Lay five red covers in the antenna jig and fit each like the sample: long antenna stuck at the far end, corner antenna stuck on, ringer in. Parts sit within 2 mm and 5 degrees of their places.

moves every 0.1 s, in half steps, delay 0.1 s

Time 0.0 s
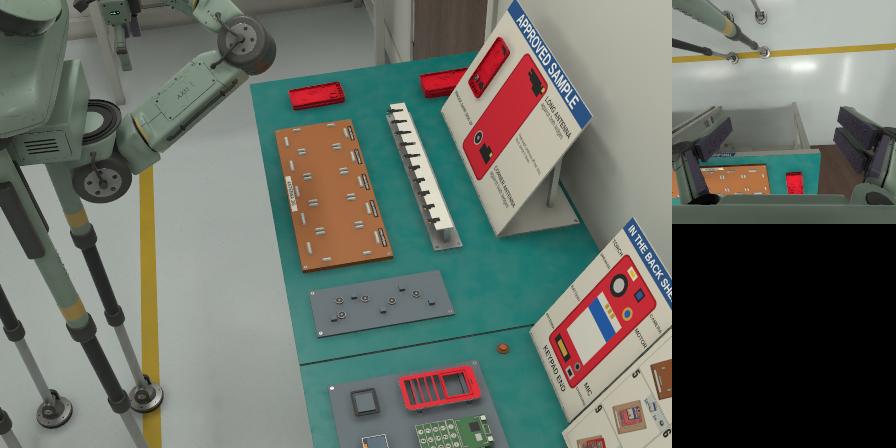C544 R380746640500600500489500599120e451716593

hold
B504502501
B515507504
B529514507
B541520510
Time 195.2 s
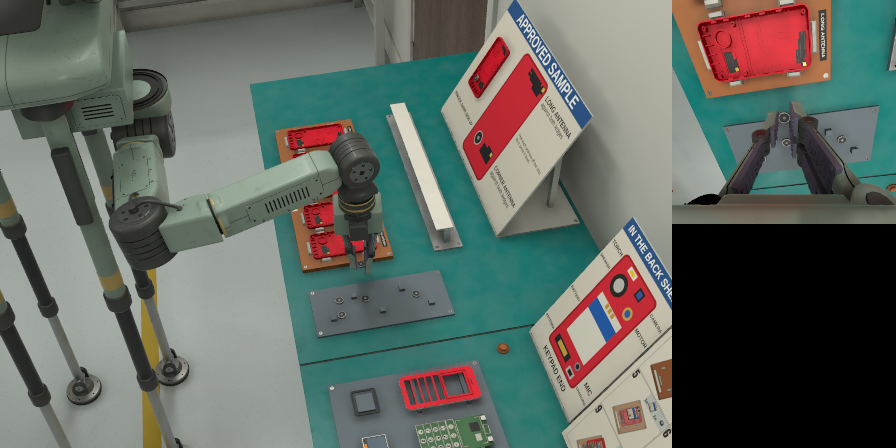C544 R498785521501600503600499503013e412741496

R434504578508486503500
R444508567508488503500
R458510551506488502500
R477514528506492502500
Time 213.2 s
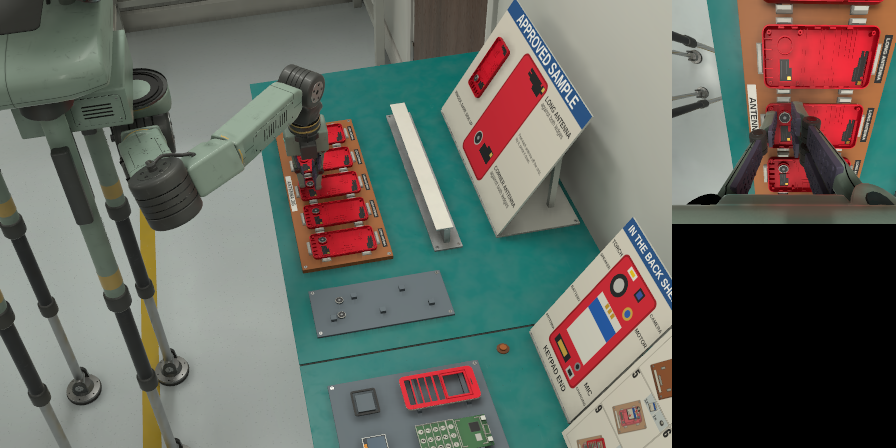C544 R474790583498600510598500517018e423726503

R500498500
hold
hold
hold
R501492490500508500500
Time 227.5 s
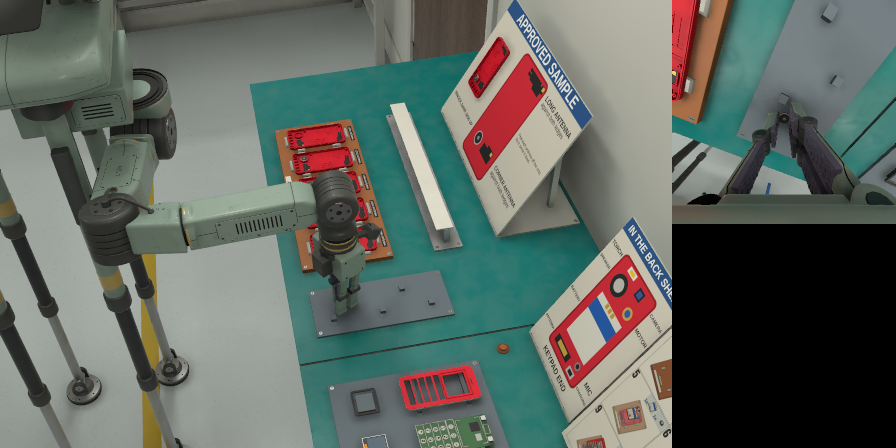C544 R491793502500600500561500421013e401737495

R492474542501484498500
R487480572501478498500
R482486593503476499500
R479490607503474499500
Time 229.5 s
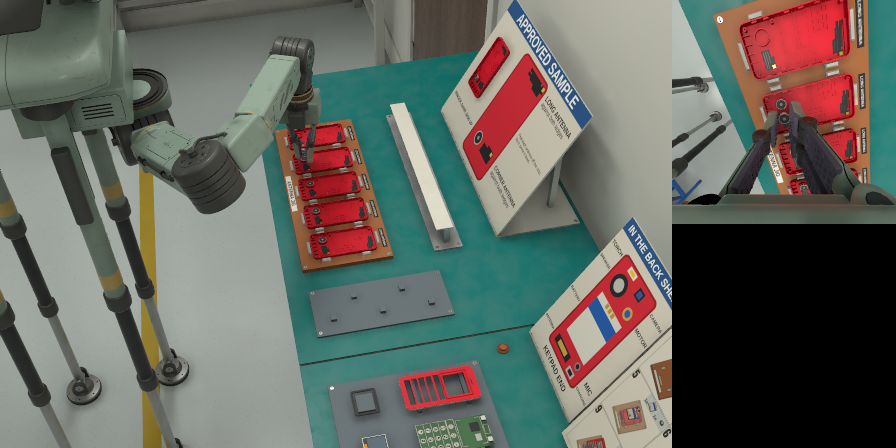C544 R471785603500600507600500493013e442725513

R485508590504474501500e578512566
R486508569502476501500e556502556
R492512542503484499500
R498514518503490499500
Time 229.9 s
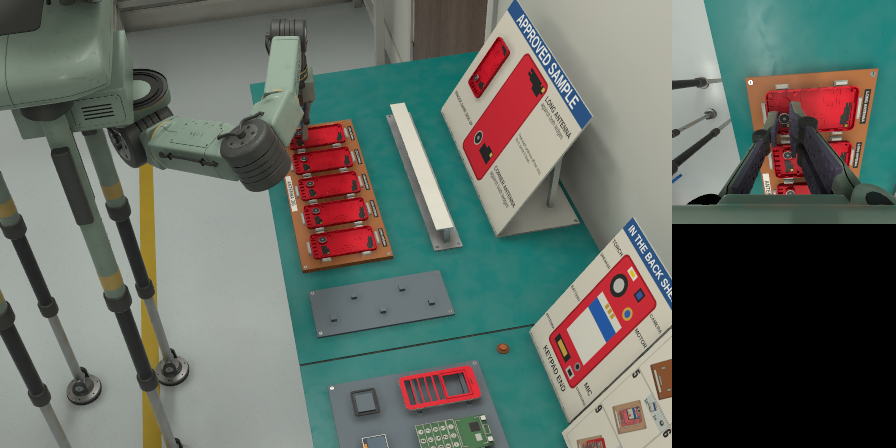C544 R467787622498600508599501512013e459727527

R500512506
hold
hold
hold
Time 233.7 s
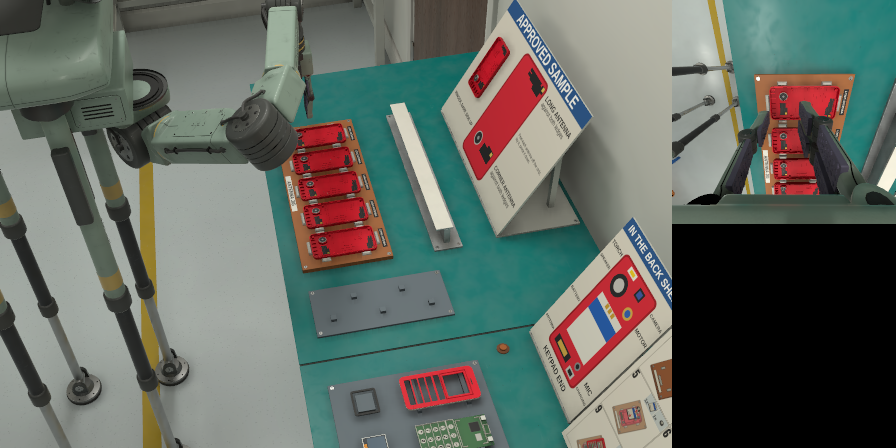C544 R468771621501600500599499517041e461721532

R509416450500500500540
R509430446500500500535
R508452454
R508472467
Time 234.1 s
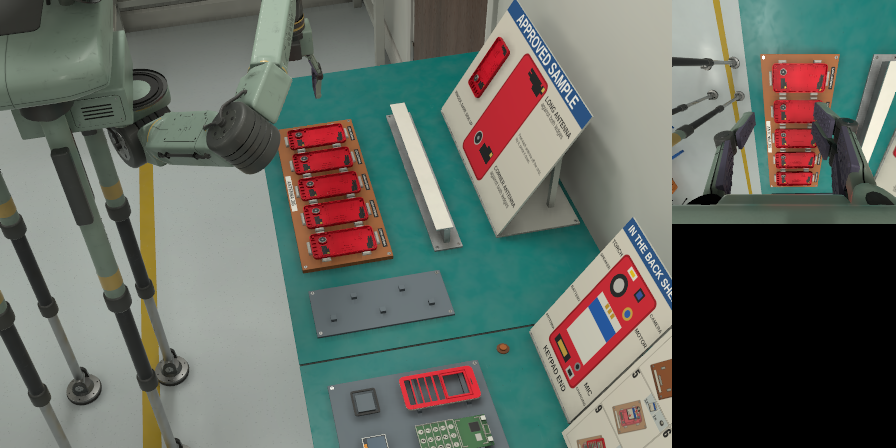C544 R469754612500600501599499517077e454718527

R503486480
R501494490
hold
hold
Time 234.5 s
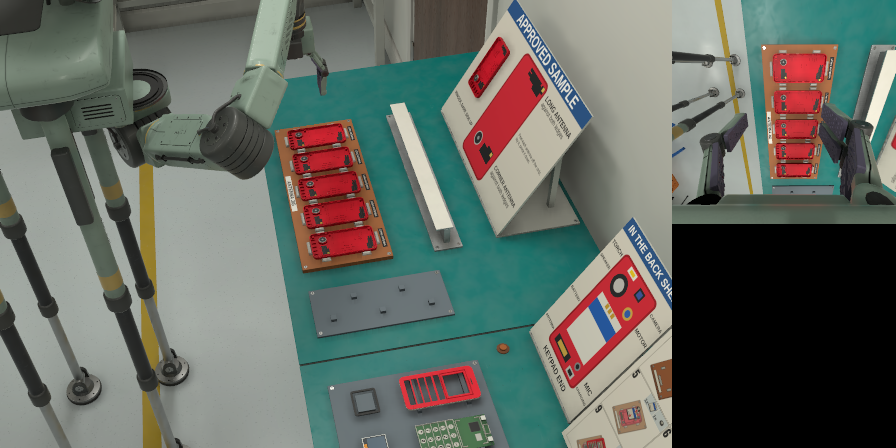C544 R470751608500600500599500517090e451718524

hold
hold
hold
hold
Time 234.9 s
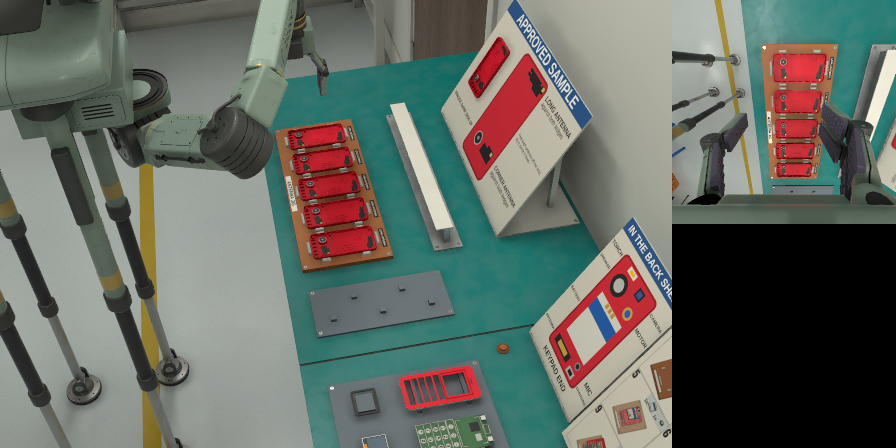C544 R470751608500600500599500517090e451718524

hold
hold
hold
hold
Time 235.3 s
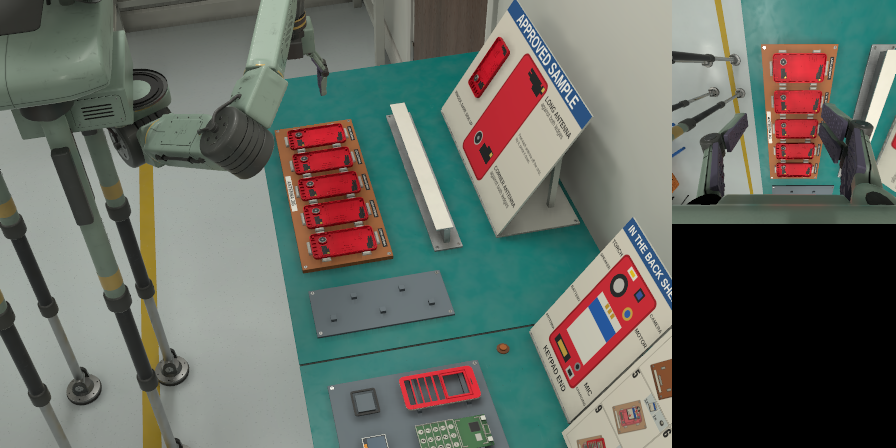C544 R470751608500600500599500517090e451718524

done
